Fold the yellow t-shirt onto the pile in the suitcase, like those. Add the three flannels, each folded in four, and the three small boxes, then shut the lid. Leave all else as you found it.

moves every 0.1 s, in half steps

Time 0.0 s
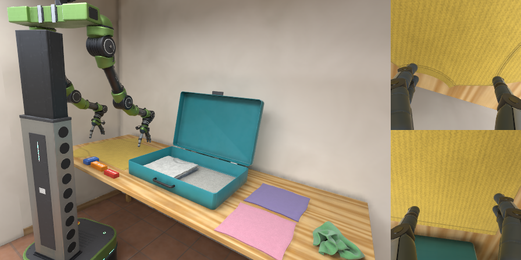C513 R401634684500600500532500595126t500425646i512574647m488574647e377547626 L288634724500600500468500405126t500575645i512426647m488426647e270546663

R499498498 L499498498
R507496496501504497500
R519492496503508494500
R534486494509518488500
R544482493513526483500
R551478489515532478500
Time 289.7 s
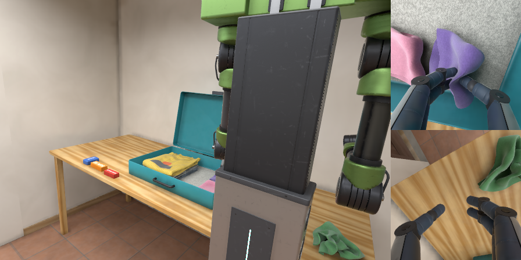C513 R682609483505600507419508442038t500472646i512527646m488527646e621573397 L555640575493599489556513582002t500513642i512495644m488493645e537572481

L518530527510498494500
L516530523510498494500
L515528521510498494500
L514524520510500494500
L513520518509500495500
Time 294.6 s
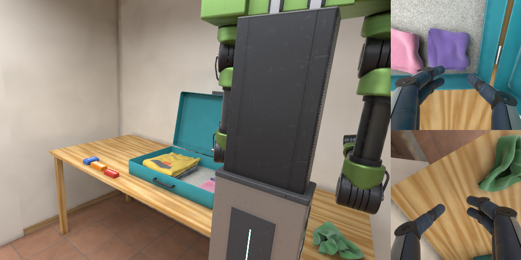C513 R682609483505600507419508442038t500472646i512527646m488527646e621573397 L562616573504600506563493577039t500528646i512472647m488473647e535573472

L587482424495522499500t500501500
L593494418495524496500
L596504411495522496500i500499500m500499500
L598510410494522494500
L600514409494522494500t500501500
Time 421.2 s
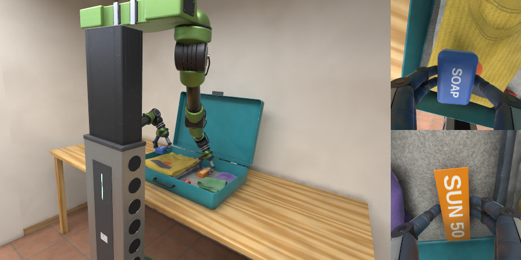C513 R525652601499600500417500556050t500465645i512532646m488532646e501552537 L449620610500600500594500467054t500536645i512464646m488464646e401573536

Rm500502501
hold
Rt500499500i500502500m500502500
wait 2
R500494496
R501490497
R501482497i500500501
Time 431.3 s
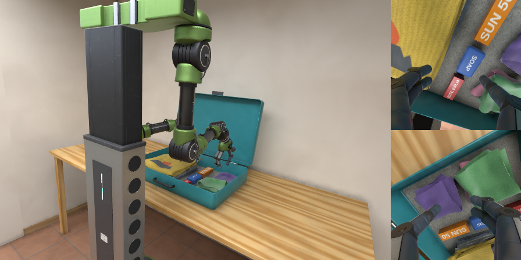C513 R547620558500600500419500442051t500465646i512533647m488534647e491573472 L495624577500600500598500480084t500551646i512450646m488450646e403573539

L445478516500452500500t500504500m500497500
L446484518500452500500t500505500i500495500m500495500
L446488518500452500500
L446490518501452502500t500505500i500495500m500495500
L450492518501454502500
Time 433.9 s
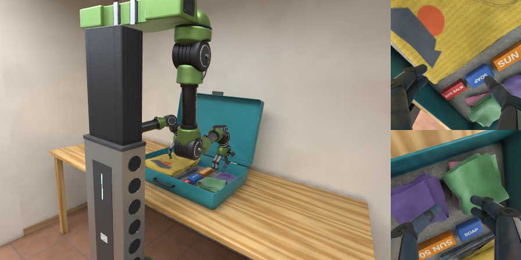C513 R542630557485596478429474434051t500466646i512533647m488534647e496573481 L481620582500600500597500523099t500559646i512443646m488443646e391572531

R479546492481488518500
R482546489485492514500
R485542490490494511500
R488538491491494508500
R489532493
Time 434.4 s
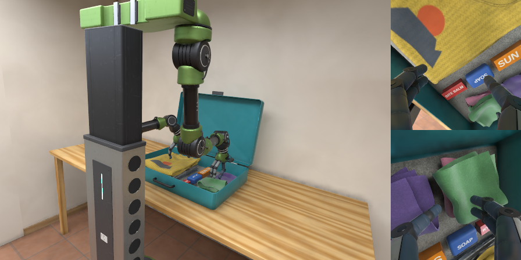C513 R538639555477591466437460434051t500466646i512533647m488534647e499573486 L481620582500600500597500523099t500559646i512443646m488443646e391572531

R492528493
R493522492
R495518491
hold
R498506497
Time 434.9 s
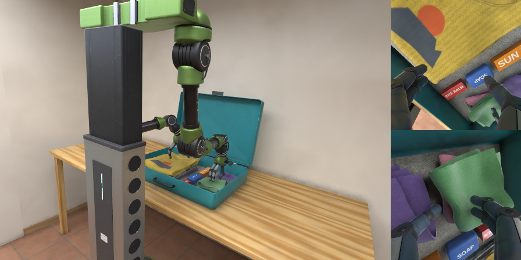C513 R537644554476591465438458434051t500466646i512533647m488534647e499573486 L481620582500600500597500523099t500559646i512443646m488443646e391572531

hold
hold
hold
R498500497i500499500
R497500495t500506499i500495499m500496499
R494502494t500504500i500496500m500497500
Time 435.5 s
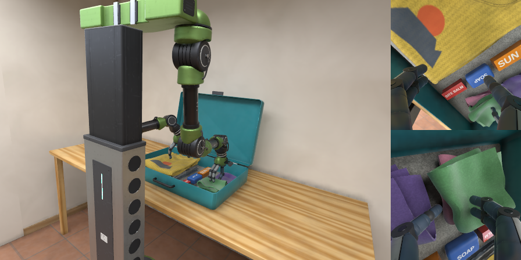C513 R537644553476591465438458434046t500468645i512531647m488532646e499573486 L481620582500600500597500523099t500559646i512443646m488443646e391572531

R494502494t500506499i500495499m500495500
R493504492t500515496i500487497m500487498
R493504492t500504500i500495500m500495500
R495504491t500499501i500501501m500499500
R496504493t500505500i500496500m500495500
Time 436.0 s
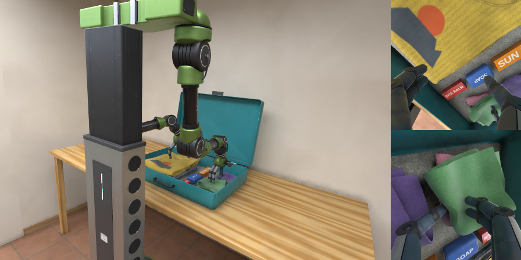C513 R536645552476591465438458434032t500475645i512524646m488524646e498573485 L481620582500600500597500523099t500559646i512443646m488443646e391572531

R496504493t500519493i500485495m500485495
R494504494t500523491i500481494m500482495
R494504494t500495503i500503502m500502502
R494502494t500500502i500498501m500498501
R496502493t500513495i500488496m500488496
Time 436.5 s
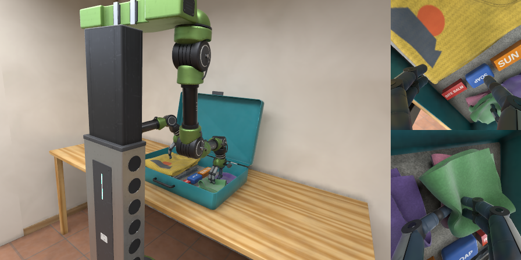C513 R535646551476591465438458434012t500486643i512516645m488515645e498573484 L481620582500600500597500523099t500559646i512443646m488443646e391572531

R496502493t500524487i500479491m500480491
Rt500519490i500483493m500483493
Rt500515493i500487495m500487495
Rt500517492i500485495m500485495
Rt500521489i500482493m500482493
Rt500522488i500481492m500481492
Rt500523487i500480491m500480491
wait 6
R499490498
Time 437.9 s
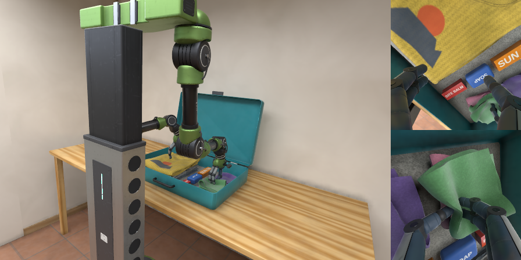C513 R535646551476591465438458434006t500489642i512512645m488512645e497573484 L481620582500600500597500523099t500559646i512443646m488443646e391572531

R498478497500502500500
R497466495
R497458495
R498452492500502500500
R497446490499502498500
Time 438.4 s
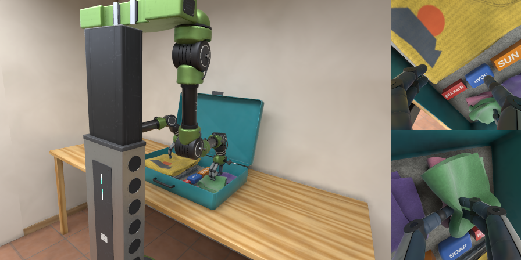C513 R535640550476591465437458434005t500489642i512512645m488512645e497573482 L481620582500600500597500523099t500559646i512443646m488443646e391572531

R494442485499504498500
R490438483
R489436477499504498500
R487434473
R485436470497504499500
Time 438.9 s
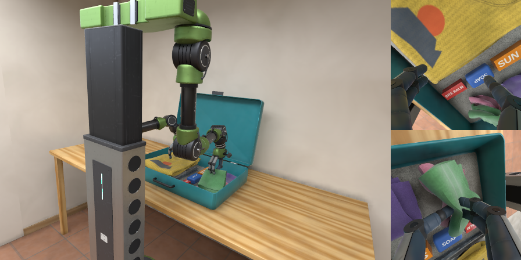C513 R533628546476591466435459436005t500489642i512512645m488512645e495573478 L481620582500600500597500523099t500559646i512443646m488443646e391572531

R484436468497504499500
R482440464497504499500
R480442461
R478446458499504498500
R476448454
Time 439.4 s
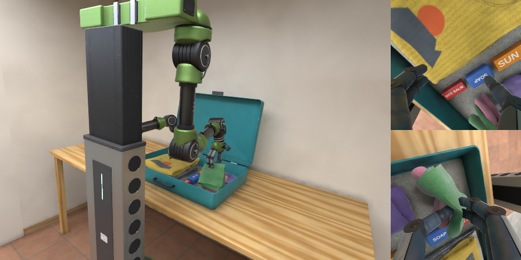C513 R529616539476591465434459438005t500490642i512512645m488512645e492573473 L481620582500600500597500523099t500559646i512443646m488443646e391572531

R476454454
R473462453
R474470455
R475478457
R477484460
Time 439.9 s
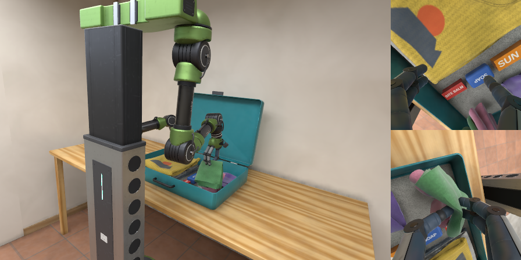C513 R525610531476591466433459438005t500490642i512512645m488512645e488572465 L481620582500600500597500523099t500559646i512443646m488443646e391572531

R481488467
R486492476
hold
hold
hold
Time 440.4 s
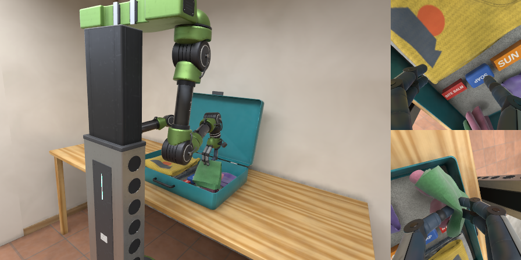C513 R522609527476591465433459438005t500490642i512512645m488512645e486571461 L481620582500600500597500523099t500559646i512443646m488443646e391572531

hold
hold
hold
hold
hold
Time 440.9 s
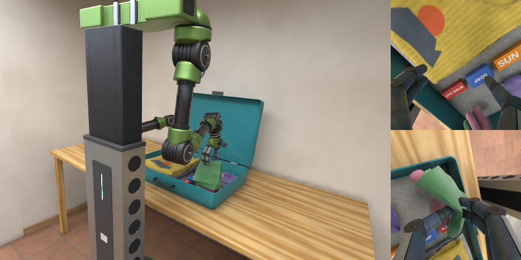C513 R522609527476591465433459438005t500490642i512512645m488512645e486571461 L481620582500600500597500523099t500559646i512443646m488443646e391572531

hold
hold
hold
hold
R497490499e501494502 L499492498e501492502
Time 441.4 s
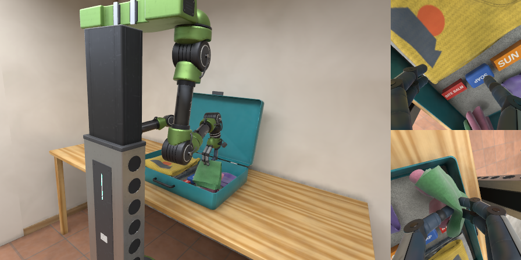C513 R522609527476591465433459438005t500490642i512512645m488512645e486571461 L481620582500600500597500523099t500559646i512443646m488443646e391572531

R497476499e501478502 L499478498e501478502
R497456499e501462502 L499458498e501462502
R499440498e502450503 L499440498e501450502
R499432498e502446503 L499432498e503444501
R499434498e502444503 L499434498e501444502
